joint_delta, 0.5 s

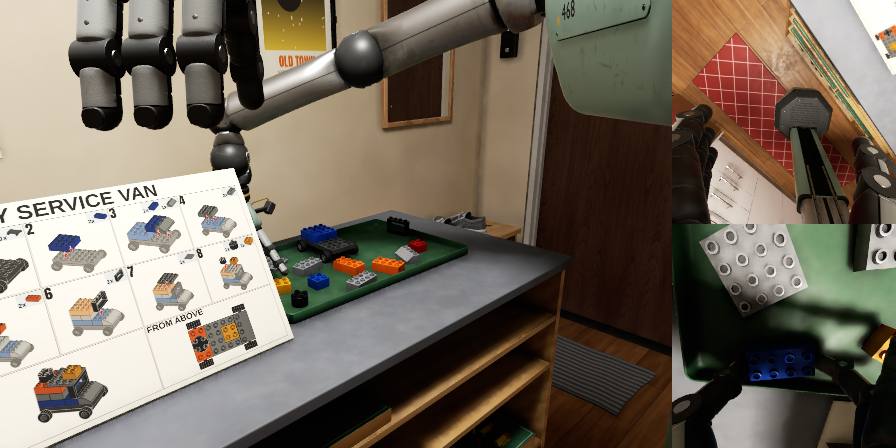R joints 72 33 -92 41 -72 -1 -50, 638 -396 29, -3 2 -100, -84 53 3, 59, tips 0 -42 145, 23 99 133, 0 35 146, -23 98 133. L joints 142 45 -122 126 -75 32 -104, 438 209 396, 0 0 -100, 0 -100 0, 126, tips 0 76 145, 23 -74 147, 0 -74 147, -23 -74 147. Torso joints 881. Base. Camera 339 474 397, 11 -95 -29, -99 -10 -4

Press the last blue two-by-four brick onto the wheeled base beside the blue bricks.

R523538515570466484528483t500531493i500490508m500457484r500491508 L500500500501500500501500 B500500500
